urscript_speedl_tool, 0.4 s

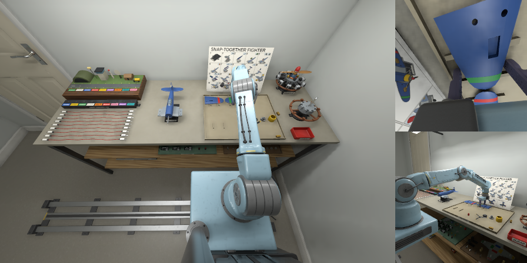R 262 702 753, 0 100 0, -4 0 -100, 72. Base. Camera 722, 0 85 53, 100 0 0

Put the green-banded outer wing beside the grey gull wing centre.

speedl(in_tool([0.000, 0.000, 0.000, 0.00, 0.00, 0.00]), a=5)
rq_move(53)
set_base([0.000, 0.000, 0.000])
